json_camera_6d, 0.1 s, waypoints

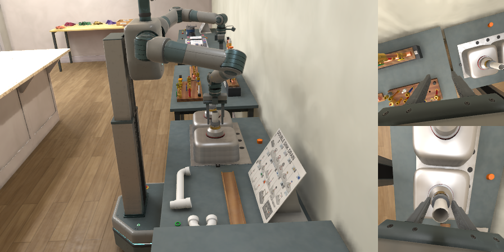R 151 -24 1914, 4 91 42, 100 -1 -9, 67. L 227 -483 2365, 4 91 42, -10 42 -90, 67. Base. Camera 984, -4 -91 -42
{"right": {"position": [0.151, -0.024, 1.914], "rotation": [0.077, -0.423, 0.903, 0.996, -0.007, -0.088], "gripper": 0.067}, "left": {"position": [0.227, -0.483, 2.365], "rotation": [0.994, 0.006, -0.109, -0.101, 0.417, -0.903], "gripper": 0.067}, "base": [0.000, 0.000, 0.000]}

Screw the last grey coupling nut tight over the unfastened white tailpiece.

{"right": {"position": [0.151, -0.024, 1.915], "rotation": [0.081, -0.422, 0.903, 0.996, -0.006, -0.092], "gripper": 0.067}, "left": {"position": [0.228, -0.483, 2.365], "rotation": [0.994, 0.007, -0.108, -0.101, 0.421, -0.901], "gripper": 0.067}, "base": [0.000, 0.000, -0.001]}
